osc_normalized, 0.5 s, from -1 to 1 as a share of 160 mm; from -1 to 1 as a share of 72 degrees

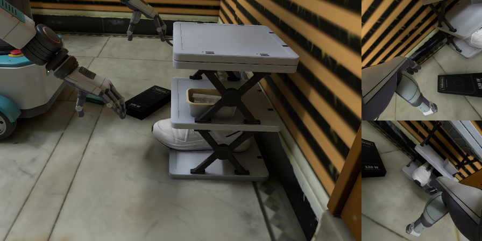R 321 -227 119, 9 0 -100, 100 0 9, 93, tips 15 -10 122, 21 103 119, 4 105 123, -13 105 119, -28 101 99. L 419 108 228, 0 0 -100, -100 0 0, 93, tips 15 10 122, 21 -103 119, 4 -105 123, -13 -106 119, -28 -102 98. Camera 494 -940 528, 5 86 -52, 100 -3 5

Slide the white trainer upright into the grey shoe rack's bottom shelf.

[-0.034, -0.002, 0.056, 0.000, 0.000, 0.000, -1.00, 0.000, 0.000, 0.000, 0.000, 0.000, 0.000, 0.000, 0.000, 0.000, 0.000, 0.000, 0.000, 0.000, 0.000, 0.000, 0.000, 0.000, 0.000, 0.000, 0.000, 0.000, -1.00, 0.000, 0.000, 0.000, 0.000, 0.000, 0.000, 0.000, 0.000, 0.000, 0.000, 0.000, 0.000, 0.000, 0.000, 0.000]
